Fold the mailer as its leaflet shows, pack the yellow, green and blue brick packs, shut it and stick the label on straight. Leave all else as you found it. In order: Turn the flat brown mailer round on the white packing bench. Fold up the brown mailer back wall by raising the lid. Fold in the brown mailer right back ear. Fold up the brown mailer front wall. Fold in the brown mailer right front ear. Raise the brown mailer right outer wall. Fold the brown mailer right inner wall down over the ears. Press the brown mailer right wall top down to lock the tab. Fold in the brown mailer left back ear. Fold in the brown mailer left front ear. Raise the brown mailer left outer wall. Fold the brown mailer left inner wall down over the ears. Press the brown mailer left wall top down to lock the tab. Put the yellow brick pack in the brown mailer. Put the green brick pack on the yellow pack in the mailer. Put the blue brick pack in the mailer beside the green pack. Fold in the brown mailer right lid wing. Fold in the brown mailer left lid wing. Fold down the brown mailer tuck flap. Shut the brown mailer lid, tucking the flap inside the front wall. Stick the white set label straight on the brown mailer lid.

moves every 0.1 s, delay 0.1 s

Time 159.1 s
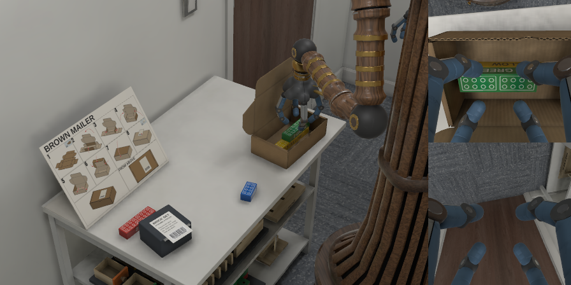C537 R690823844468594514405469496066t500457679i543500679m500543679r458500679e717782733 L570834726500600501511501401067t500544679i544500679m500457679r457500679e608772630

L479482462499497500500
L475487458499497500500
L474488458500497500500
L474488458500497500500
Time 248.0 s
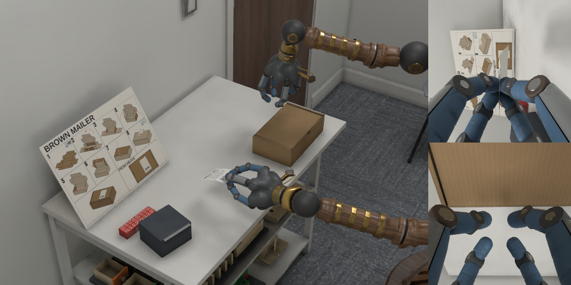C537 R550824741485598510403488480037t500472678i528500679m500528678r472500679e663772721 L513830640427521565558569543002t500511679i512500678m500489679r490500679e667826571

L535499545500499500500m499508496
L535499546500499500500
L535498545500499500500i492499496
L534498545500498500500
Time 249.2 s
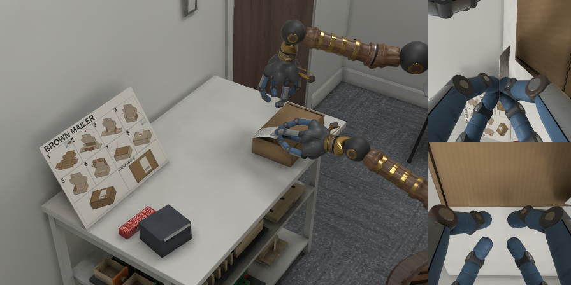C537 R550824741485598510403488480037t500472678i528500679m500528678r472500679e663772720 L555829699421521557553569549003t500511679i512500679m500488679r490500679e692830595

L535499545500498500500e498502514
L535499545e492503512
L535499544500498500500e490504514
L527498533m500508496
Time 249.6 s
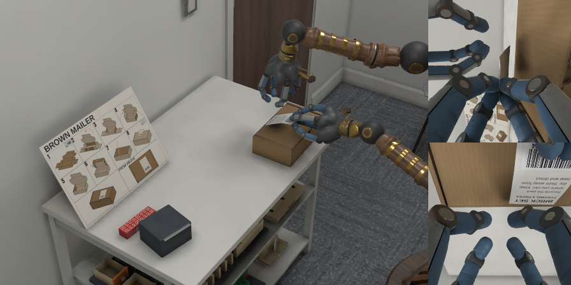C537 R550824741485598510403488480037t500472678i528500679m500528678r472500679e663772720 L570829719419521555552569550003t500511679i512500679m500488679r490500679e691831600

L513498516
hold
L501499499i492500495m499510494r510500494
hold
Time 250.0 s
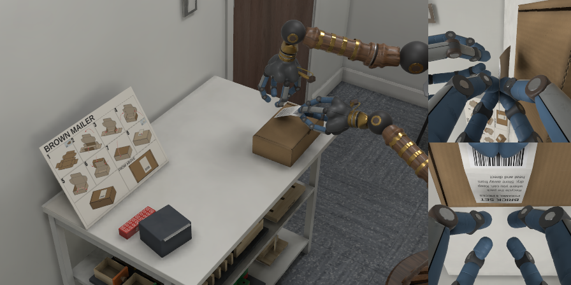C537 R550824741485598510403487480037t500472678i528500679m500528678r472500679e663772720 L574829725418521554552569551003t500511679i512500679m501488679r490500679e690831602

R504502498499500498500t500504500i496500500m500496500r504500500 L501502500499500500500i492500496m499509495r512501493
R509509495496500494500 L499507502499500499500
R512514493494500491500t500504500i495500500m500496500r505500500 L498511502498500498500
R513515492493500490500t500504500i495500500m500496500r504500500 L498511502498500497500
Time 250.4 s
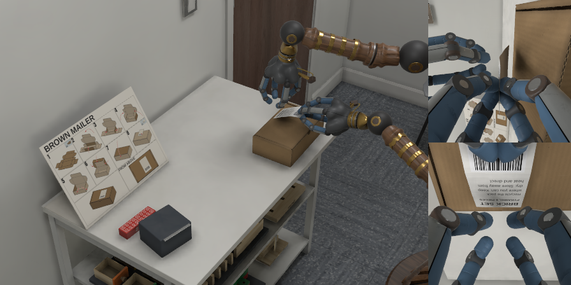C537 R553827739491599506402493480030t500475678i525500679m500525679r475500679e661768720 L574831726419522554552569550003t500511679i512500679m500488679r490500679e689831602

R512516492495499493500t500502500i497500499m500497499r503500499 L500509501497500496500
R512518493498499497500t500505497i492500496m500492496r508500496 L501507500497500495500
R510518495t500501500i499500500m500499500r501500500 L501505500497500496500
R506513498t500502499i496500499m500497499r504500499 Li493500497r513501493
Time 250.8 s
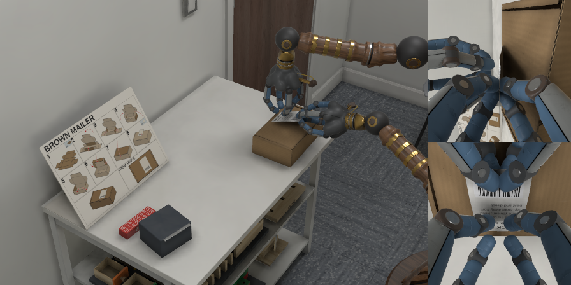C537 R557835736500600500402500479020t500480677i519500677m500519677r481500677e661769719 L573836726420530553557567548003t500511679i512500679m500488679r490500679e687832603

R502509499t500504498i494500497m500494497r506500497
R502509499t500499501i502500501m500501501r498500501
R502508499t500499501i501500501m500501501r499500501
R503508499t500500501i498500499m500498499r502500499 Lm499508496r513501492
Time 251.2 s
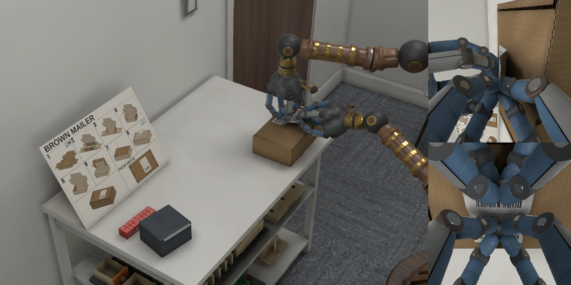C537 R558839736500600500402500479015t500483676i517500677m500518676r483500677e661769718 L573836726421531552557567547003t500511679i512500679m500488679r490500679e687832603

R503508500t500503499i492500496m500492496r509500496 Li493500496
R503507500 Li492500495m499509495r514500491
Li493500496m499508496r514500492
Rt500489506i509500504m500508504r491500504 Li492500496m499509495
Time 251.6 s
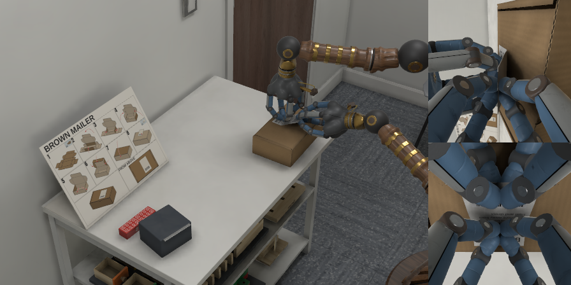C537 R558841736500600500402500479005t500488673i512500674m500513674r488500675e661769718 L573836726421531552557567547003t500510679i512499679m500488679r490500679e687832604

Rt500487507 Li493500497m499508496
Rt500486508i509499505m500508504r491500504 Li493501496
Rt500486508i508499505m500507504r492500504 Lt500492496i491501495m499510495r516500491
Rt500485508i508499505r493501504 Li490501495m499511494r517500490
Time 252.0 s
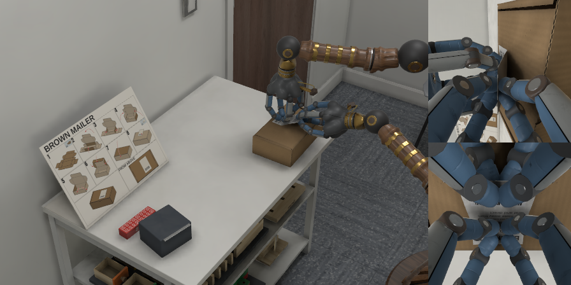C537 R557840736499600501402499479013t500485676i516500676m500518677r482500677e661769718 L573836726421531552557567547003t500510679i512499679m501488679r490499679e687832603

Rt500485507i509499504m500506503r493501503 Lt500491495i489501494m499512493r518500489
R502500500500500500500t500484507i509499504m500505503r494501503 L501499500
R502500500t500483507i509499504m500505503
Rt500484506i507499503m500502501r498500501
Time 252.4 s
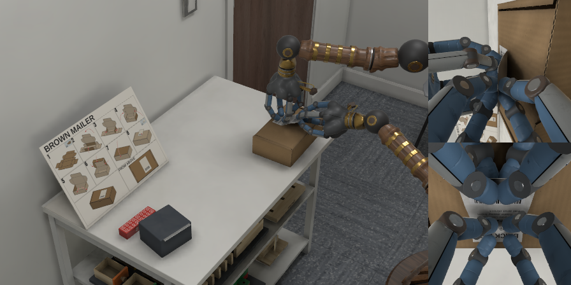C537 R557839736499600501402499479024t500480679i521500679m500523680r476500680e661768718 L573836726421531552557567547002t500510679i512499679m501488679r490499679e687832603

Ri506500502m500498499r502500499 Lm499511494
Rr503500499
Ri504500501 Li490501494r518501488
R505504499t500489504i503500501m500498499r502500499
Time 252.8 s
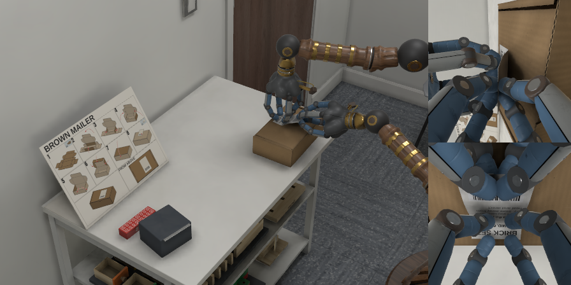C537 R556839736499600501402499479025t500477680i524500680m500522680r478500680e661768718 L574836726421531552557567547002t500510679i512499679m501488679r490499679e687832603

R506506499i502500501m500499499
R508509499499500499500t500490504i501500501 L499500501i490501495
R509511499
R509512499499501498500i501498501
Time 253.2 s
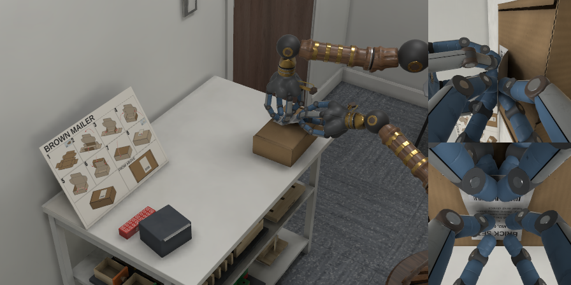C537 R557840736499600500402499479022t500479678i523502679m500521679r479500679e661769718 L574836726421531552557567547002t500510678i512499679m501488679r490499679e687832603

R508512498 Lr519501488
Ri502495501r500499500
hold
Ri503494501
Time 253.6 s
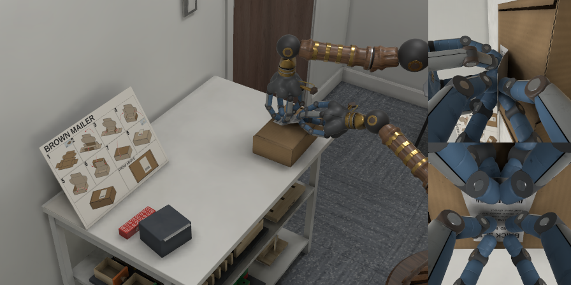C537 R558840736500600500402500480020t500481677i521503679m500521679r479501679e661768718 L574836726421531552557567547002t500510678i512499679m501488679r490499679e687832603

Rt500485506i503494501 Lt500494497i494501497m499507497r512500493
Rt500485507 Lt500499499i498500499m500502499r503500498
Ri504495502 Lt500501500i501500500m500499500r499500500
Lt500502500i501500500m500499500r498500500
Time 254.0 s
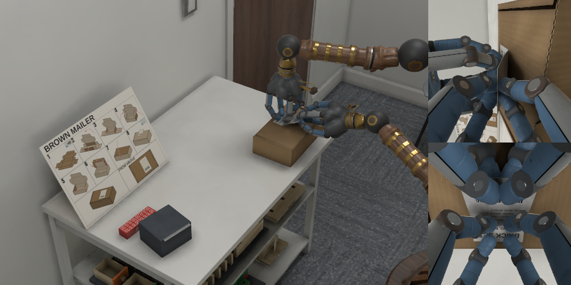C537 R558840736500600500402500480020t500481677i520500678m500521678r479500679e661768718 L574836726421531552557567547003t500510678i513499679m501487680r490499679e687832603

Rt500485507m500500501r499499501 Lt500502500i502500499m500498499r498499500
Ri505497503 Lt500503500i502501499m499498499r498498500
Lt500505500i504501499m499496499r494498500
Ri505498503m500501501 Lt500505501i504501500m498496500r493498501
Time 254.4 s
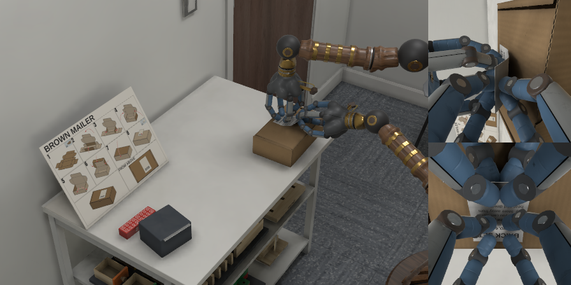C537 R558840736500600500402500480020t500480678i520498678m500520679r479500679e661768718 L573836726420531552557567547008t500512678i516499679m501484679r487502678e687832604

Lt500505501i504502499m498497499r493497501
Ri506499503m500502501 L501499500i502502500
Ri506500503 L502498500t500507501i504501499m499496499r494498501
Ri506501502r498500501 L504496499t500507502
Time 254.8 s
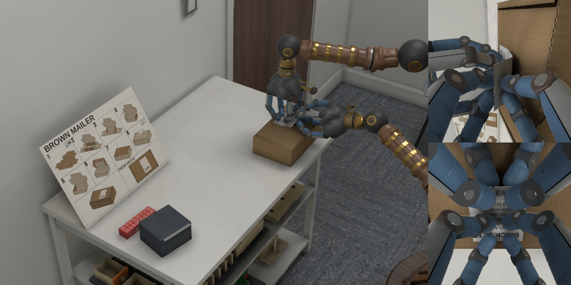C537 R558840736500600500402500479020t500480679i520497679m501520679r480500679e661769718 L573836726421531552557567547017t500517678i520500679m500480679r481500678e687832604

Ri506502502m499503501 L507495497t500509501i504500500m499494500r494499501
R506511499500500500500t500487505i506502502 L511494496t500509501m500496501r496500500
Ri505503501r497501501 L512496493t500504500m500498501r498501500
Rt500488504m499504501 L513497491t500499500
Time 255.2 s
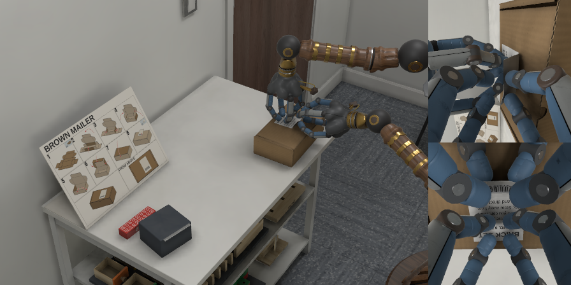C537 R558840736500600500402500479022t500478679i522498679m500520678r480500679e661770718 L576834724421531552557568547033t500527679i524500678m500475679r475499679e690831601

Rt500489504 L516497490e509497488
Ri503502502 L521498486499500499500e509496482
Rt500490504i502502502r497500502 L526499483499500498500e512494478
Rt500491504m499503502 L528500482499500498500e513492476
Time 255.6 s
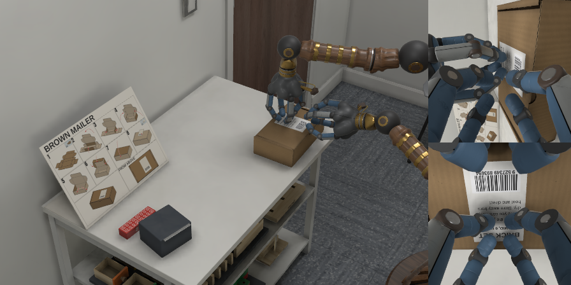C537 R558840736500600500402500479023t500478679i523499679m500521678r480500678e661770718 L584833719421532552558567546031t500525679i524500678m500475679r475500679e695829594

Ri502502502m499503502 L525501484e509493478
R504510500t500493504i501502502 L514500491e503497488
Rr497499502 L504500498
Rt500494503
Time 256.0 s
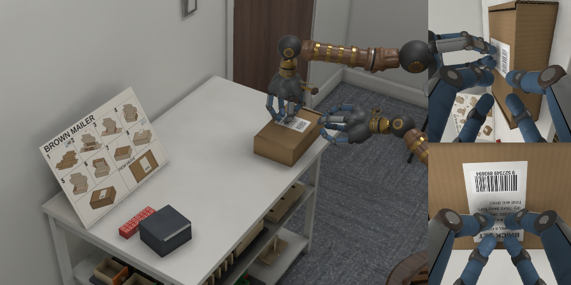C537 R558840736500600500402500479025t500477680i522500680m500521679r479501679e661769718 L592833713422534552559567546031t500525679i524500678m500475679r475500679e698827587

Rt500495503
Ri501502501
Rt500496502m500502502
Ri501501500
Rt500496501 L500500500
Rt500497501r497499501
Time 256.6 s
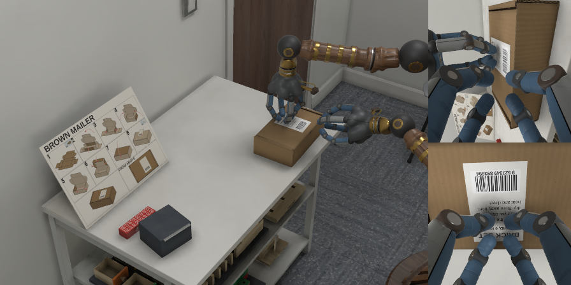C537 R558840736500600500402500479025t500477680i522501680m500521679r479500679e661769718 L592834713421534552559567546031t500525679i524500678m500475679r475500679e698827587

Rt500498501i500501500r497499501
hold
Rt500499500i500500499m501503501
Ri499500499 L506507497
Rt500500501 L513518493500499500500e508495490
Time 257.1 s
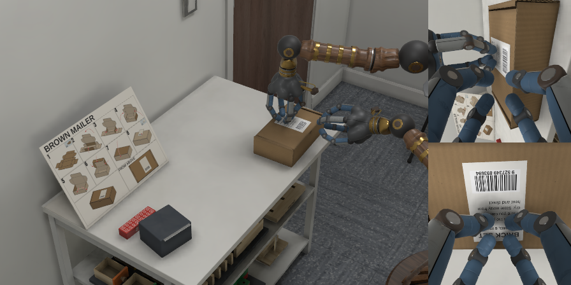C537 R558840736500600500402500479025t500476680i522501679m500521679r479500679e661770718 L592834713421533552559567546031t500525679i524500678m500475679r475500679e699827587

Rt500501501i499499500 L512528494e506495490
L504534498
Rt500501500i500499500 L495530503
L489521508
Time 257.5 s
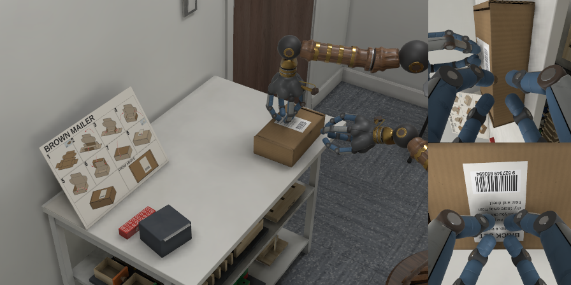C537 R558840736500600500402500479025t500478680i521500679m500522679r479500679e661769718 L595847711421534551558567546031t500525679i524501678m500475679r475500679e700825585

L487512510
L487505509
Rt500501499 L489501508
Rt500502499m501501501 L491500506
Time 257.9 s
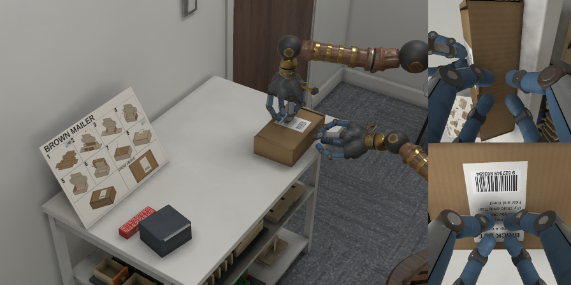C537 R558840736500600500402500479025t500478680i521500679m500522679r479500679e661769718 L589851715421533551558567547031t500525679i524500678m500475679r475500679e696828589

Rm501501502 L495500503
L499499501
Rt500502499m501501502r498500502
Lm501500500
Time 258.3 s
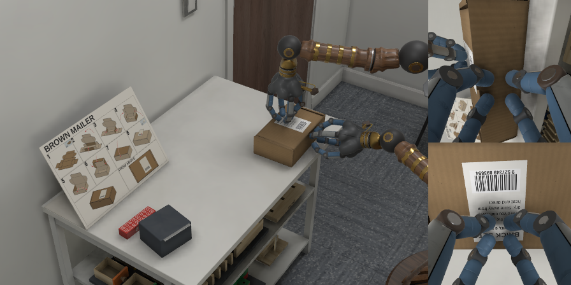C537 R558840736499600500402499479021t500479679i521500679m500520679r479498678e662770718 L587851717421534551558567546030t500525679i524500678m499475679r475500679e695828590

hold
R509509497m500503502r497502502
R513508494t500499500
R516508491m501503502r497501502
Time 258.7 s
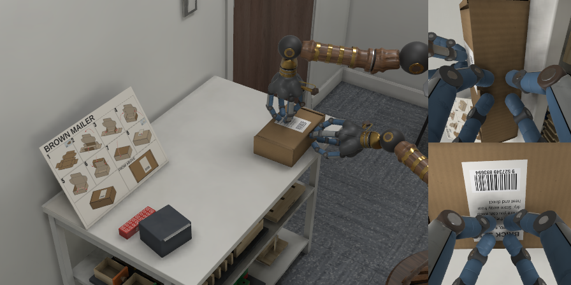C537 R559840735498600501402499480021t500480678i521500679m499520679r479501679e664774718 L587851717421534551559567546030t500525679i524500678m500475679r475500679e695828590

R517507490
R517507490
R516507491m503503501r498497501
R516506491
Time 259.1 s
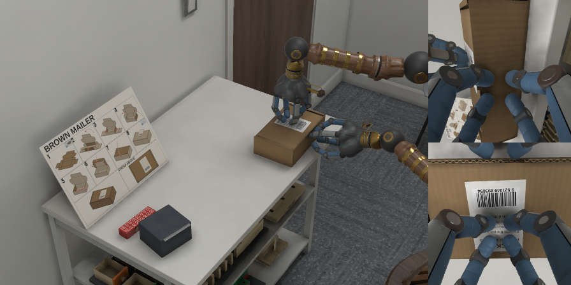C537 R565840731498600501402499480023t500479678i521500679m499521680r478503680e669783718 L587851717421534551559567546030t500525679i524500678m500475679r475500679e695828590

R516506491r499496501
R515506491
R515506491r499496501
R515506491m503501500
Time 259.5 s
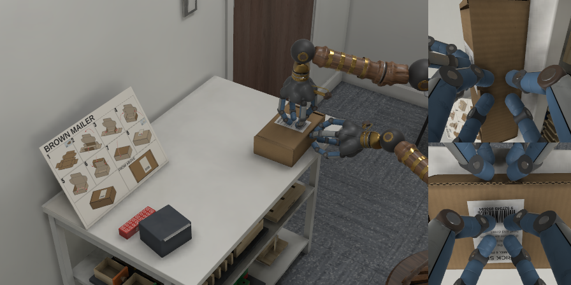C537 R570840728499600501402499479023t500479678i521500679m499522679r479501679e673789717 L587851717421534551558567546030t500525679i524500678m500475679r475500679e695828590

R516506492
R512505494
R507505497
Rm501500501r498497501
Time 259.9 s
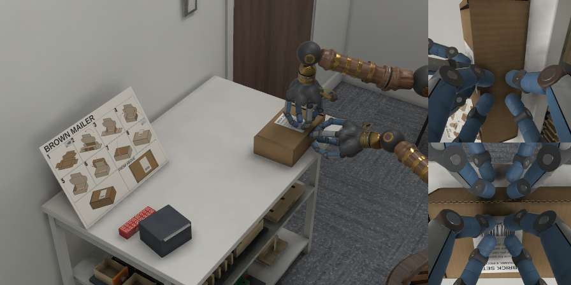C537 R574840726499600501402499479023t500479678i521500679m501522679r480500679e676792716 L587851717421534551558567546030t500525679i524500678m500475679r475500679e695828590

hold
R503504499t500498501i502500500m501502501r495498501
R505496500501499502500t500493500i507500500m501509500r489498500 L507499496
R507485502504498506500t500487500i513500500m501517500r481499500 L515498490i501500500m500498500
R513475509506497511500t500489500m499514500r486501500 L515490480t500506500i507500501m500493500r494500500
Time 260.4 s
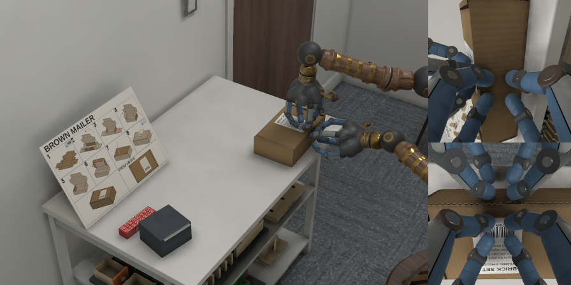C537 R574839726497600502402497478032t500474679i525500678m502526679r473498679e679796717 L589851715421534551559566546030t500525679i524500678m500475679r475500679e697827588

R520472517508496513500m498507500r494502500 L508478471500500500500t500510500i510500501m500490500r490500500
R525474523508495514500m499501500r500502500 L501472467
R525475525508495514500r502501500 L497470466r495500500
R525476525508495514500i501500500m500499500 L496469466
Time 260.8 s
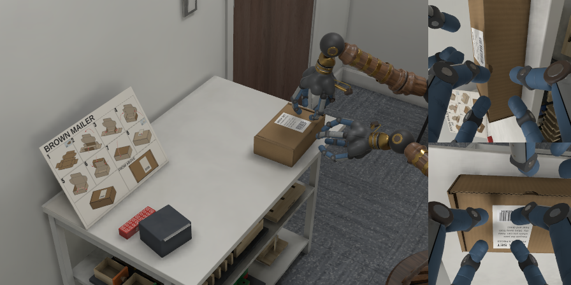C537 R582828734476596512406480471051t500466679i534500679m500536679r464500679e694808720 L592842703421534552559566546048t500534679i533501679m500466679r466500679e703822578

R525476524508494514500 L496469466
R526475525508494515500 L498478476
R526475524508495515500 L500490490
R518483518506497510500
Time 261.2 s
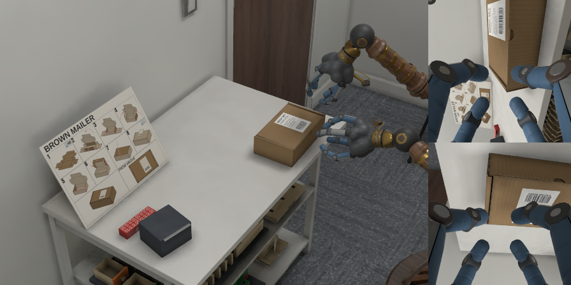C537 R592817745454587519416464460050t500466679i535500679m500535679r465500679e710818720 L590831691422534552559566546050t500535679i534500680m500465679r465500679e705819570

R508493508 L500500501
Le496502500
hold
hold
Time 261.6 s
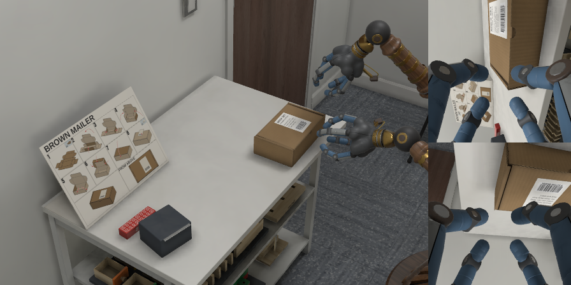C537 R594814749449583521419461457050t500466679i535500679m500535679r465500679e712819720 L590831691421534551559566546050t500535679i535501680m500465679r465500679e705819570

hold
hold
hold
hold
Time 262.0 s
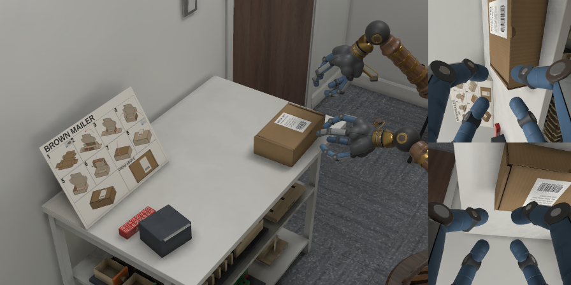C537 R594814748449583522419461457050t500466679i535500679m500535679r465500679e712819720 L590831691421534551559566546050t500535679i535501680m500465679r465500679e705819570

hold
hold
hold
hold
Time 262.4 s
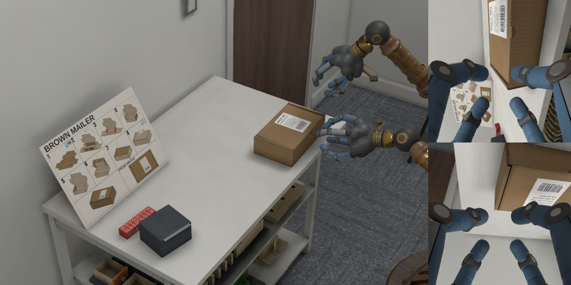C537 R594814748449583522419461457050t500466679i535500679m500535679r465500679e712819720 L590831691421534551559566546050t500535679i535501680m500465679r465500679e705819570

hold
hold
hold
hold
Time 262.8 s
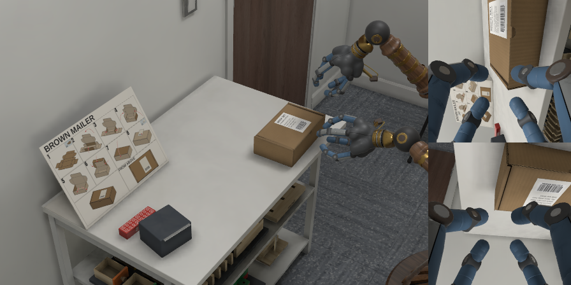C537 R594814748449583522419461457050t500466679i535500679m500535679r465500679e712819720 L590831691421534551559566546050t500535679i535501680m500465679r465500679e705819570

done
